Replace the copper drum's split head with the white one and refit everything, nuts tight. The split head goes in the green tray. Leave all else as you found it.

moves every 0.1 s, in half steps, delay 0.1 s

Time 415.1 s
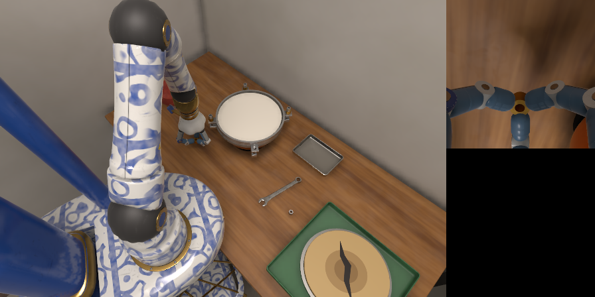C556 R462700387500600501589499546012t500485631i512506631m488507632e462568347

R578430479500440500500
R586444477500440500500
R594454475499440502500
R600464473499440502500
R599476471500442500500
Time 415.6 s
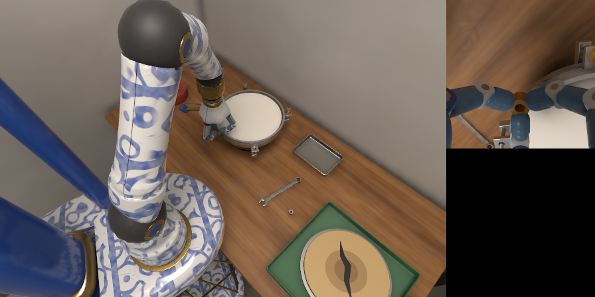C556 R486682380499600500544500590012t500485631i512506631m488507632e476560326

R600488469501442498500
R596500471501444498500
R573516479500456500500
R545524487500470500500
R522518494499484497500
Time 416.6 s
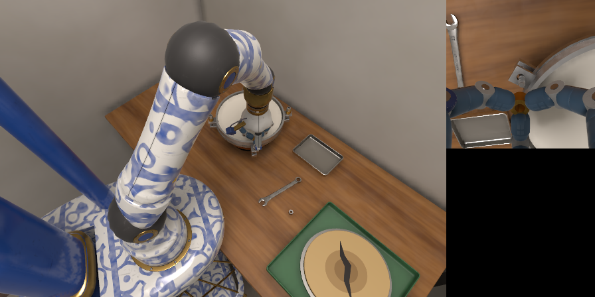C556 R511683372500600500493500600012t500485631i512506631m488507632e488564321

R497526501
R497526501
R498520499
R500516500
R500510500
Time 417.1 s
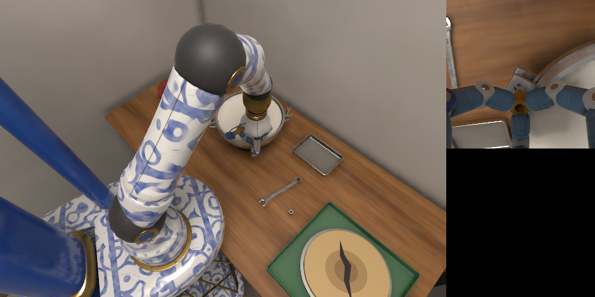C556 R510690372500600500493500600012t500485631i512506631m488507632e491567324

hold
hold
R500506500
R500516500
R500516500
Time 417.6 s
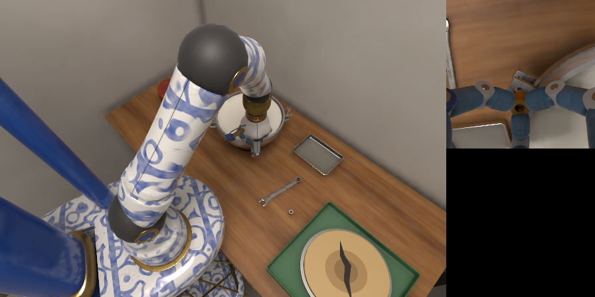C556 R510691372500600500493500600012t500485631i512506631m488507632e491567325

R498512499t500503498i494498497m506496496
R498508499t500501499i498499499m502499499
R500502500t500499500i501500500m500501500
Rt500499500i501501500m499501500
Rt500498500i502501500m498502500
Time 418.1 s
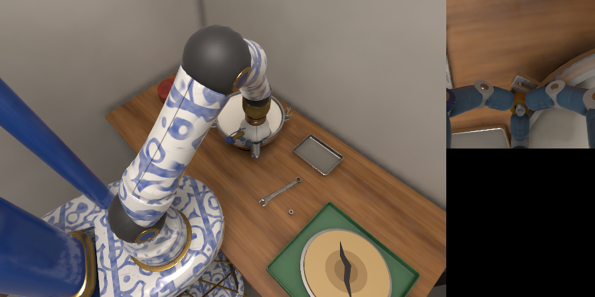C556 R510694372500600500493500600014t500484632i513507632m487507632e492568326

Rt500498499m498502500
Rt500498500i502501500m497502501
Rt500499500m497503501
hold
hold
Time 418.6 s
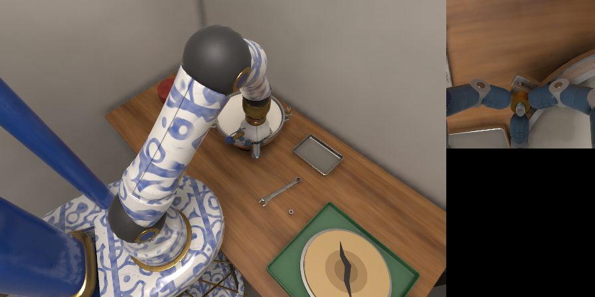C556 R510694372500600500493500600020t500482631i516508632m484508631e492568326

hold
R502468501
R504438498502500501500t500501500i499500500
R516432473502504501500i500501500m500500501
R532444447499506502500t500500501
R546470427499510502500t500499501
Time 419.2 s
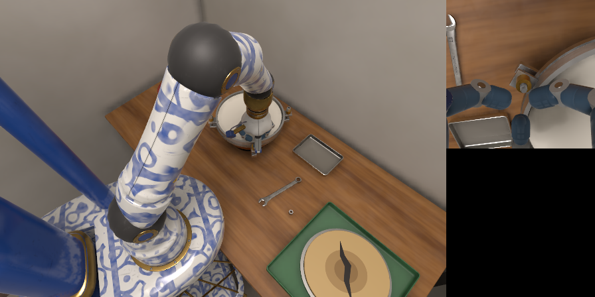C556 R513682368500600501495499600020t500482631i515509632m483510632e487562316

R556498414500512500500
R558516411500512500500
R555528412497512501500
R553540415497512501500
R551552419498512499500
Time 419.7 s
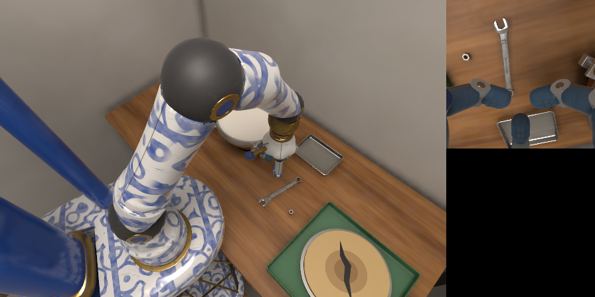C556 R527685345499600500506500600021t500481632i516509632m483510632e492562306

R545566429501512498500
R538578441501512498500
R529588455498512499500
R519594467498512499500
R509582482498510499500
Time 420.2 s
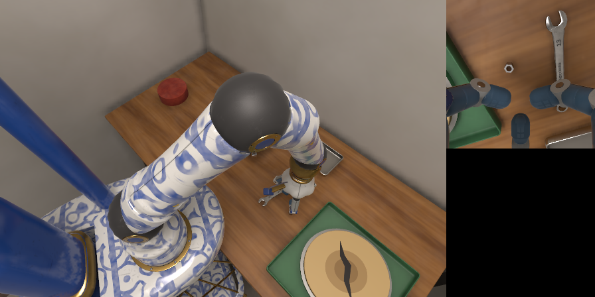C556 R537705328499600501517500599021t500481632i516509632m484509632e508575304

R504558493499506497500
R501532498
hold
hold
hold
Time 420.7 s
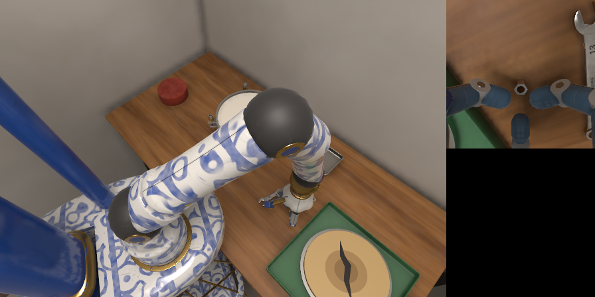C556 R538716327500600500521500598021t500481632i516509632m484509632e512580307

R497516501
R497534501t500503500i498499500m502499500
R497536501t500505500i496498500m504498500
R498528499m504498500
R498516499t500504500i496498500m504497500
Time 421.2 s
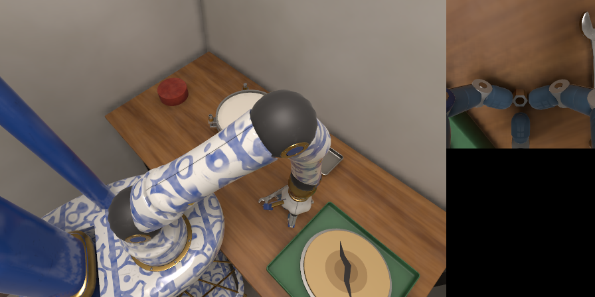C556 R538722327500600500521500598015t500485632i513508632m486508633e515585310

Rt500504500i496498500m504497500
Rt500504500i496498500m504497500
Rt500500499i499499499m502499498
Rt500502498i496498497m505498496
Rt500504496i494496494m507496494
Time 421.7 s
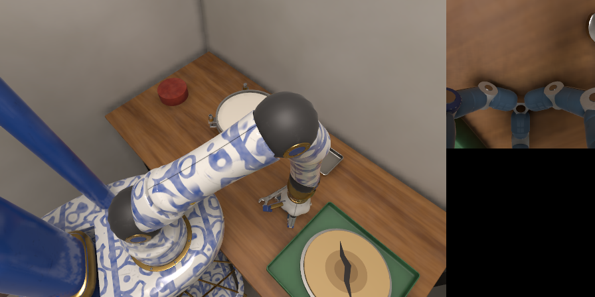C556 R538724327500600500521500598010t500487632i511506632m489506633e516586310

R500494500500498500500
R501470503500486500500i494497496
R500442504500472500500
R494418510500454500500
R489406519500440500500
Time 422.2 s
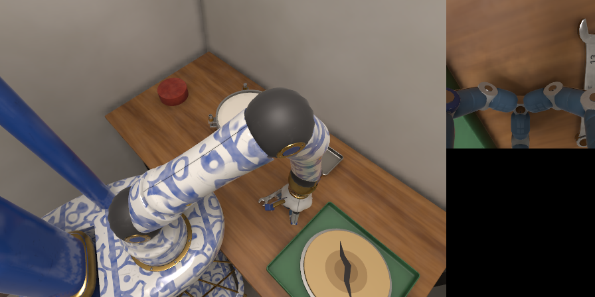C556 R537712328500600500500500600008t500488631i510506631m489506632e510578305

R484402530500434500500
R475408541502434501500
R467420555502434501500
R462430564499432502500
R456440574499432502500
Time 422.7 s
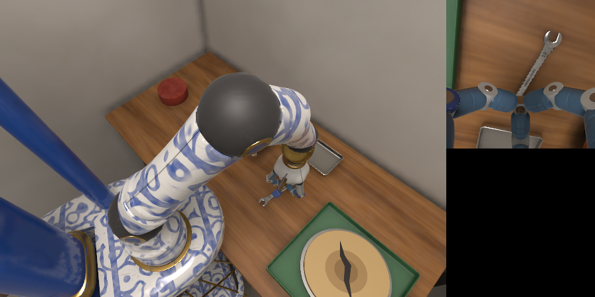C556 R531691338501600500446500584008t500488631i510506631m489506632e499567300

R451452578502434501500
R448464583502434501500
R449476586501434503500
R449488586501436503500
R450500580502438501500
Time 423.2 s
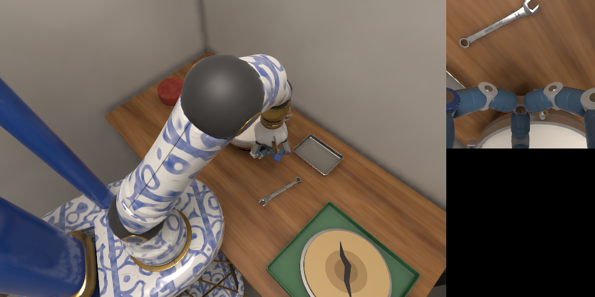C556 R516681363500600499405500530008t500488631i510506631m489506632e496565307

R462514559503452499500
R477522538502468501500
R489516519502484501500
hold
hold
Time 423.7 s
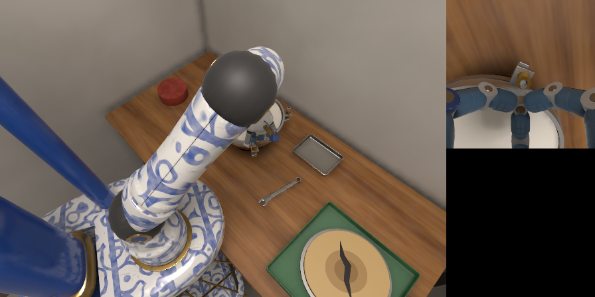C556 R511684372500600500400500503008t500488631i510506631m489506632e499569313

hold
R499512497
R498522496
R499526497
R499524497
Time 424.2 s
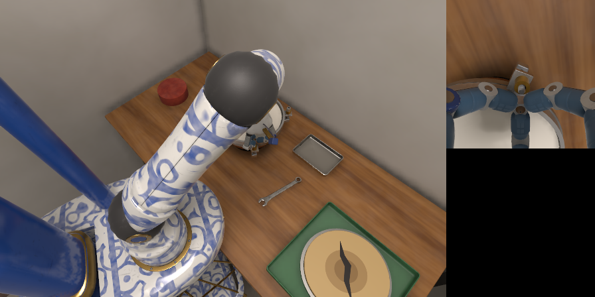C556 R511688372500600500400500503008t500488631i510506631m489506632e501570314

R499520497
R501516498
R500508500
hold
hold
R500506500500550500500
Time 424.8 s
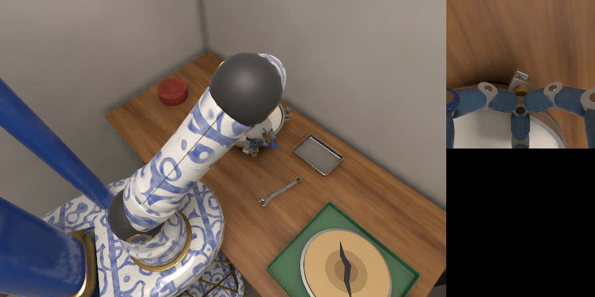C556 R510691372500600500400500503008t500488631i510506631m489506631e502572315

R500506500497598501500
R497506501497616501500
R499506502497618501500
R501502498497618501500
R501502498500620500500
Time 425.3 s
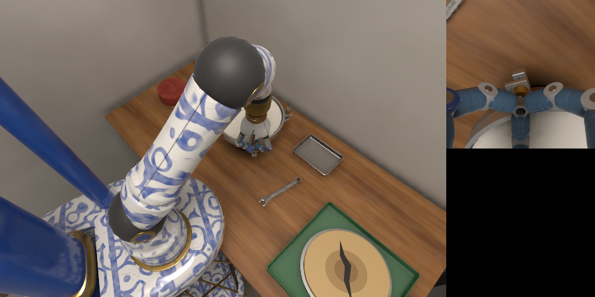C556 R510692372500600500442500582008t500488631i510506631m489506632e494568322

R499502497498620499500
R499502497497618501500
R501502498499618502500
R499502497500620500500
R499504497498618499500
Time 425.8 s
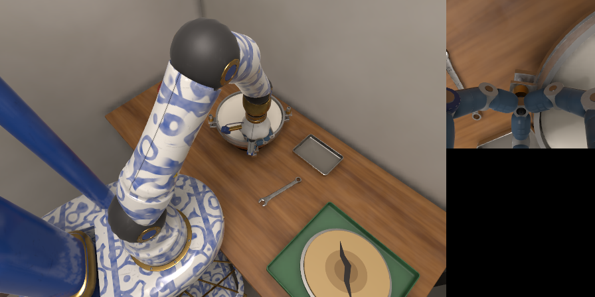C556 R510691372500600500539500592008t500488631i511506631m489507632e487566327

R499504497497616501500
R499504497497616501500
R499504497497618501500
R499504497498620499500e480500518
R498504496498618499500
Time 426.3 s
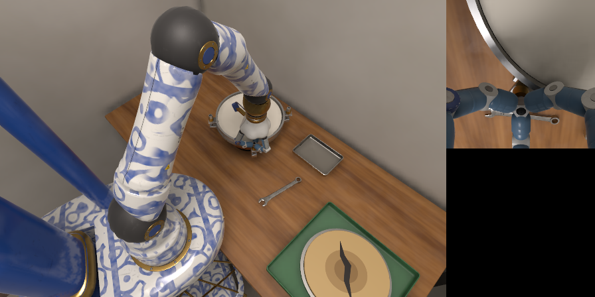C556 R510691372500600500600500505008t500488631i511506631m490506631e480566334

R498504496498618499500
R498504496498618499500t500502499i495497498m504497498
R498504496500608500500t500501499i498499499m501499499
R498504496500592500500t500499500i500501500m499500500
R497504498498554499500t500499500i501501500m499501500
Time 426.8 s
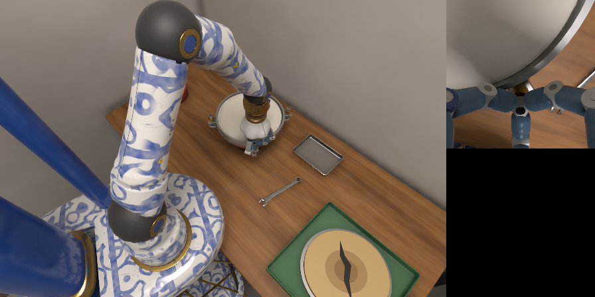C556 R511691372500600501550500414009t500487631i512505631m490506631e474566339

R498504499498520499500t500499500i501502500m498501500
Rt500498500i501502500m498501500
Rm498501500
R500500500500490500500
R500498500502450501500
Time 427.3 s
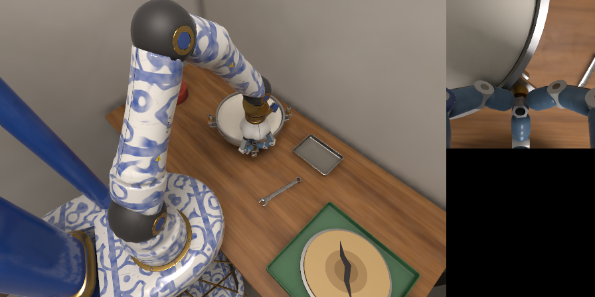C556 R510692372500600500527500404014t500484631i514508631m488507631e472566341

R500498500502406501500
R501498498502386501500m499501500
R500498500502384501500t500499501m499501501
R500498500502382501500i501500501
R500498500502382501500
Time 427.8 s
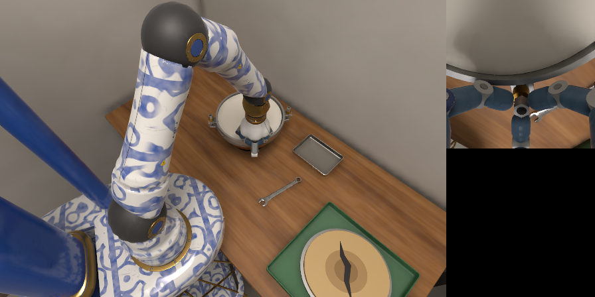C556 R510692372500600500589500455016t500484631i514508632m486508631e477565336

R500498500502382501500
R500498500502384501500m499500500
R500498500502386501500
R500498500502384501500
R502500501502384501500
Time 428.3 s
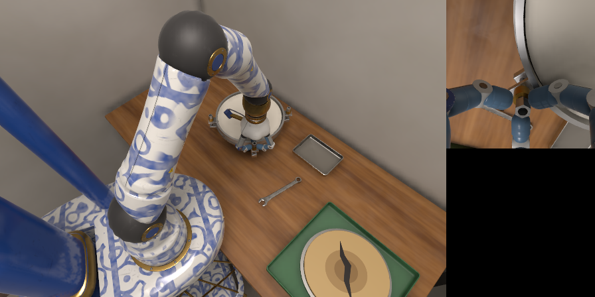C556 R510691372500600500572500570018t500483632i515508632m485509632e486566329

R502500501502386501500
R500498500503382499500t500499500
R500498500503384499500
R500498500501382498500
R502498501501382498500
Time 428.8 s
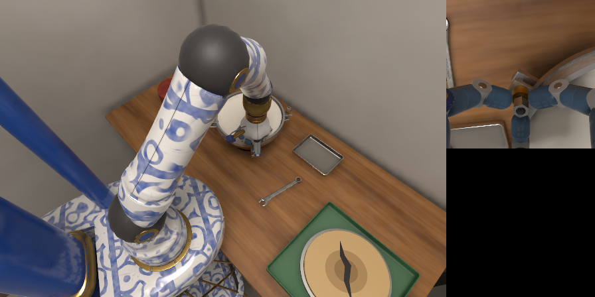C556 R510691372500600500469500595018t500482632i515508632m485509632e493568322

R500498500502382501500
R501498498502384501500
R501498498503384499500
R500498500503384499500
R500498500501384498500
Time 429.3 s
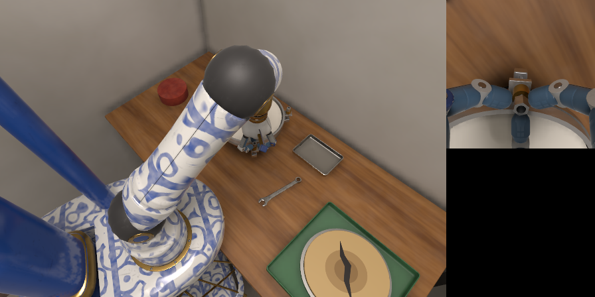C556 R510691372499600500401499513018t500482632i515508632m485509632e502572315

R502498501501386498500t500503500i498499500m502499500
R502498501503400499500t500505500i496498500m504498500
R500500500503420499500i496498500
R500500500500456500500t500504500i496498500m499500500
R500500500500486500500t500502500i496498500m499501500
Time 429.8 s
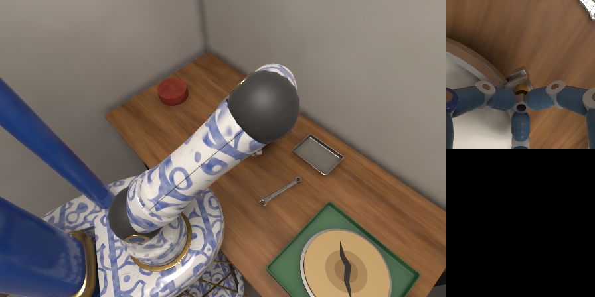C556 R510691372500600500429500430012t500487632i512507633m487507633e508577310

Rt500500499i498499498m503499498
Rt500502498i496497496m506497497
hold
hold
R500500500500550500500i496498497
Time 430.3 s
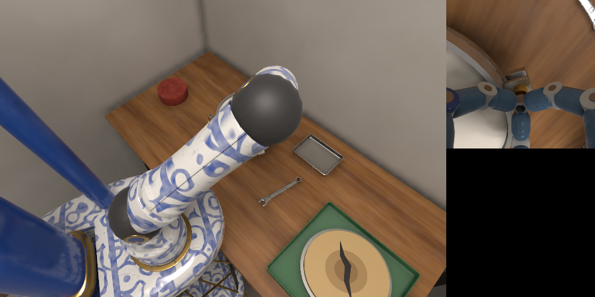C556 R510691372500600500431500428010t500487632i511506632m488507632e508577310

R500500500499600502500e477482519
R500500500497616501500m504497498
R500500500497618501500t500503498i495497496m504496497
R499500502499616502500t500504498i494496496m505496497
R500502500499616502500
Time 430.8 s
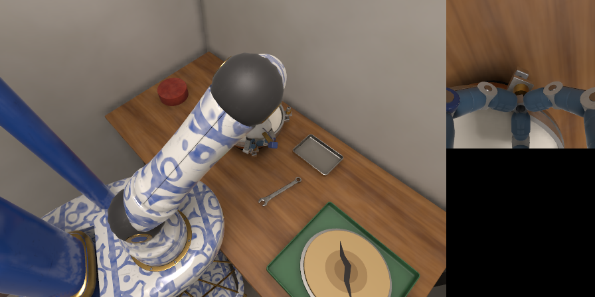C556 R510691372500600500401500513009t500488632i511506632m488507632e502572315

R500502500497616501500
R500502500497618501500
R500502500497616501500
R500502500497616501500
R500502500497618501500
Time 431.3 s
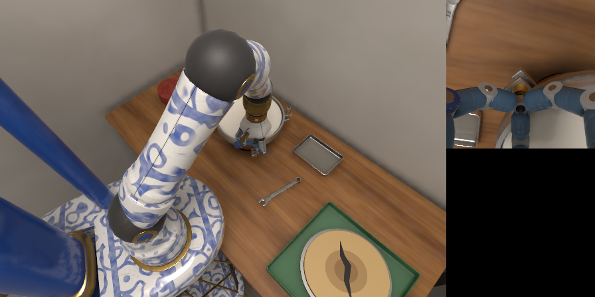C556 R510691372500600500480500598009t500488632i511506632m489507632e492567324

R500502500497616501500
R501504498498618499500
R501504498498618499500
R499504497497618501500
R499504497497616501500
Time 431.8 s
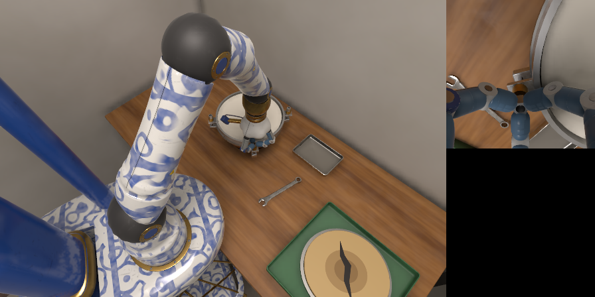C556 R510691372500600500580500560009t500488632i511506632m489506631e484565330

R499504497498616499500
R499504497498616499500
R499504497497616501500
R499504497497616501500
R499504497498616499500e481502517
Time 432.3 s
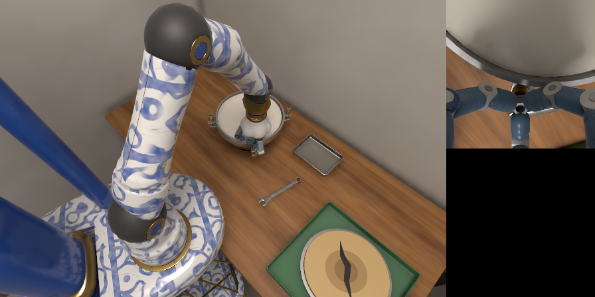C556 R511691372500600500589500454009t500488632i511505632m489506631e477565336

R498504496498612499500t500503498i496497497m504498498
R498504496498600499500t500501499i498499499m501499499
R498506496498580499500t500499500i500501500m499500500
R499504497500544500500t500499500i501501500m499501500
R499504497t500498500i502501500m498501500
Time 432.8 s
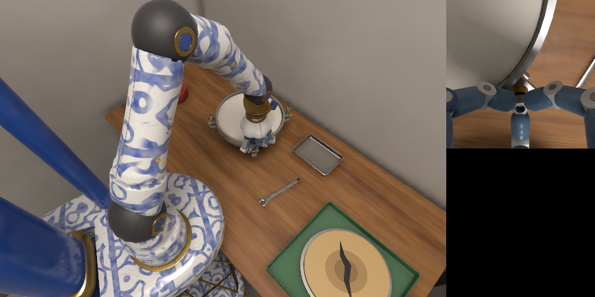C556 R511691372500600500530500405011t500486632i512506632m488507631e472566340

Rt500498500i502501500m498501500
Rt500498500i502501500
Ri501501500
Ri501501500
R500500500500474500500i501501500
R500500500500426500500t500499501i501501501m499501501
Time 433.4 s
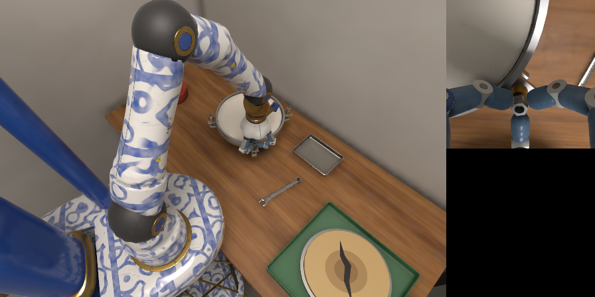C556 R511691372500600500528500404016t500484632i514507632m486508632e472566340

R500498500502394501500i501501501
R500498500502384501500
R500498500502382501500
R500500500502382501500
R500500500502382501500
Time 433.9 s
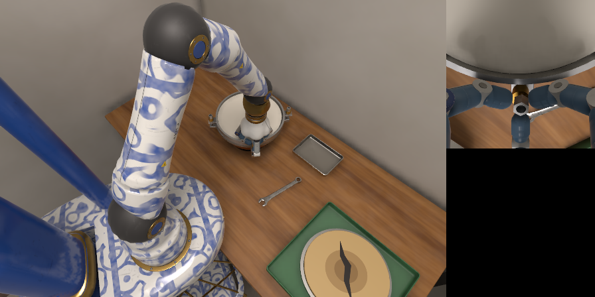C556 R511691372500600500597500477018t500483633i515508633m485509632e480565334

R500500500500384500500
R500498500500384500500
R500498500502384501500
R500498500502384501500
R500500500502384501500
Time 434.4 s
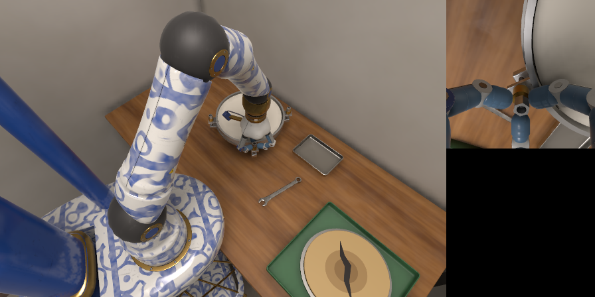C556 R510691372500600500563500577018t500483633i515508633m485509632e487566328

R499500502502384501500
R500500500502384501500
R500498500500382500500
R500498500500384500500
R500500500502384501500
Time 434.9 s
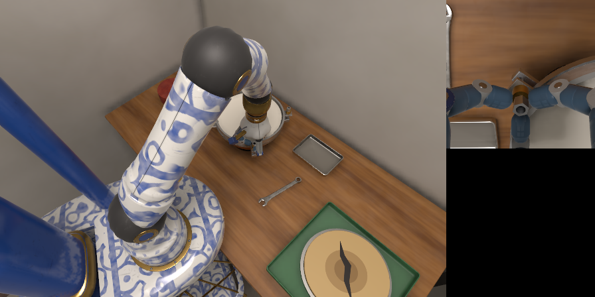C556 R510691372500600500468500595018t500483633i515508633m485509632e493568323

R502498501503384499500
R500498500503384499500
R500500500503382499500
R500500500500384500500
R500498500501384498500
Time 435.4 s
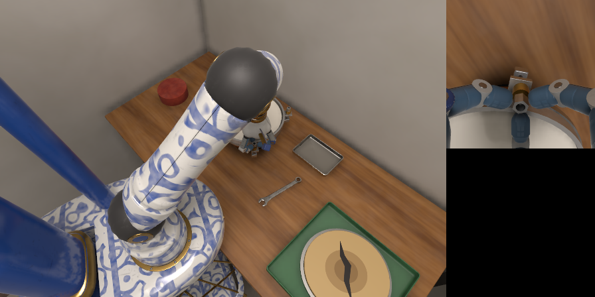C556 R510691372500600500400500501018t500483633i515508633m485509632e503573315

R500498500503392499500t500505500i495498500m504498500
R501500498502410501500
R503500499500440500500t500505500i495498500m504498500
R500500500501472498500t500500499i499499500m500499500
Rt500501498i497498497m504498497
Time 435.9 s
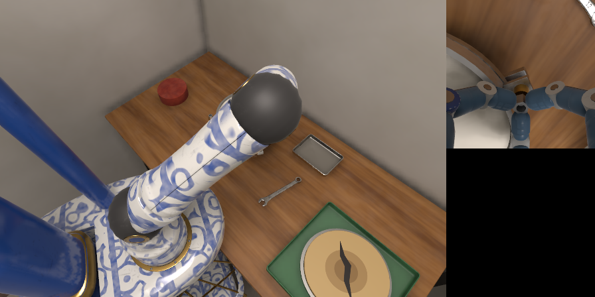C556 R510691372500600500430500428011t500487633i511507633m487507633e508577310

R500500500t500503497i495496495m506497495
Rt500503498i495497496m505497496
R500500500499528502500
R500500500499576502500
R500500500497606501500e473480521
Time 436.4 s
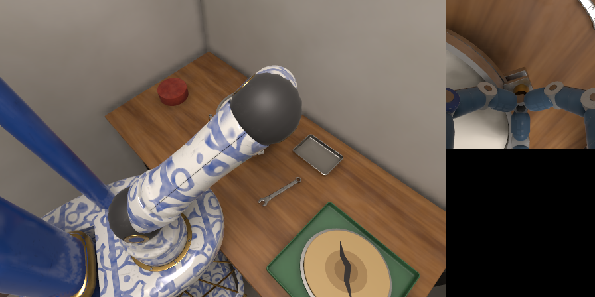C556 R510692372500600500420500440010t500487631i511506632m488506632e506575312

R500500500497616501500t500503499i495497497m505497497
R500500500497618501500t500503498i494497496m506497496
R500500500498616499500t500504498
R500500500498618499500
R500500500497618501500i493497496
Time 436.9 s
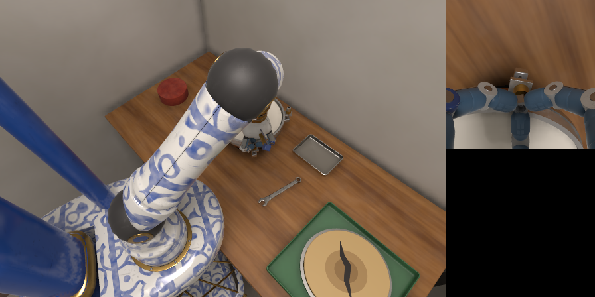C556 R510691372500600500411500545009t500488631i511506632m489506631e498570319

R500502500499616502500
R500502500499616502500
R500502500497616501500
R500502500497618501500
R500502500498616499500
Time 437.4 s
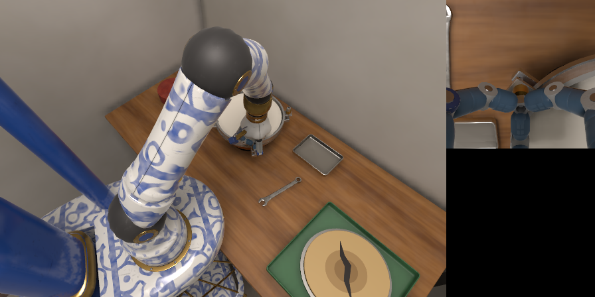C556 R510691372499600500502500600009t500488631i511506632m489506631e490567326

R498502499498616499500
R498502499497616501500
R500502500497618501500
R500504500498618499500
R501504498497618498500
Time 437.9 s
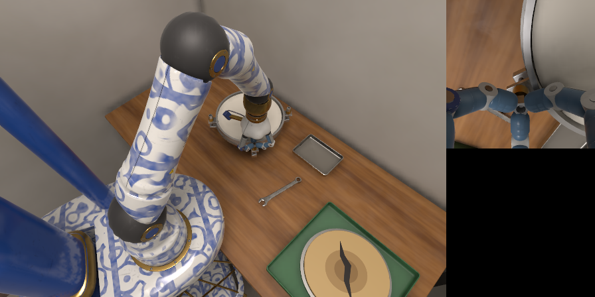C556 R510691372499600500591501541009t500488631i510507632m488506631e482566332

R499504497497614501500
R499504497498616499500
R499504497498618499500i495495496m507498497e479502520
R499504497498618499500
R499504497497608501500t500501499i497498498m503499498
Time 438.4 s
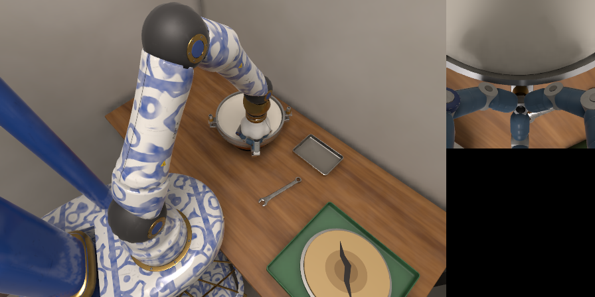C556 R511691372500600501577501436009t500488631i511506632m489506631e475566338

R499504497497592501500t500501500i499500500m499500500
R499504497498562499500t500499500i500501500
R499504497498526499500t500498500i501501500m499501500
Rt500498500i502502500m498501500
Rt500498500
